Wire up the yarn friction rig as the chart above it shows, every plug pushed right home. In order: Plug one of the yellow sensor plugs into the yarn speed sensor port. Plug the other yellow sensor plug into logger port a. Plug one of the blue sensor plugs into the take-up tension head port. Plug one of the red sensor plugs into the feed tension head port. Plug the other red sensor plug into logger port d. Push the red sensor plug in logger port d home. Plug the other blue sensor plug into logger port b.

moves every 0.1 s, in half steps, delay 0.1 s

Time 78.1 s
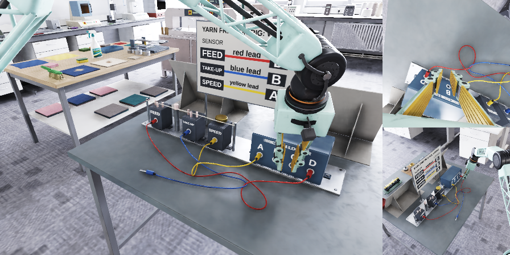C529 R563617397508596528402502521028e453481350

R404504528499462504500
R406504528499464506500
R406502528499464506500
R406504528501462506500
R404504528501462504500
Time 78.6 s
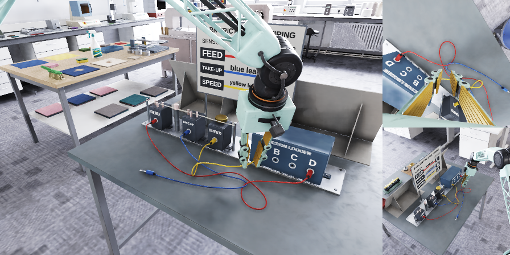C529 R537618404498596529401502487028e443472353

R406504526499462504500
R402504527499462506500
R404504528499464506500
R406504528499464506500
R406504528499462504500
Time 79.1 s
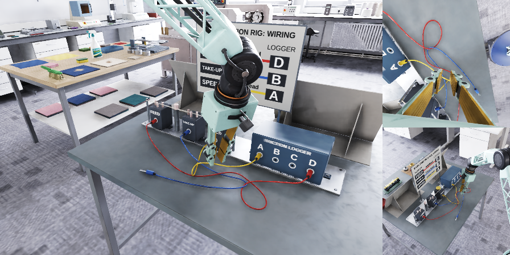C529 R511619410488596526411502455028e432465358

R406504528501462504500
R404504528501464506500
R406506526499464506500
R408510526499464504500
R412512525499466504500
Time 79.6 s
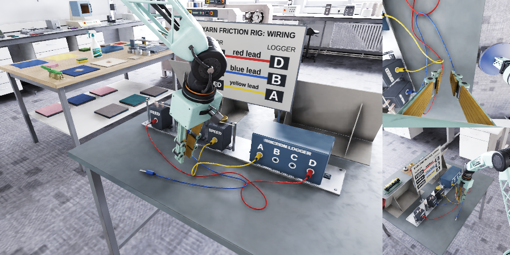C529 R488620416480596522429501430028e425460362

R422514522499468504500
R433518519499472504500
R443520517499478506500
R454518514499482504500
R464514511502484502500
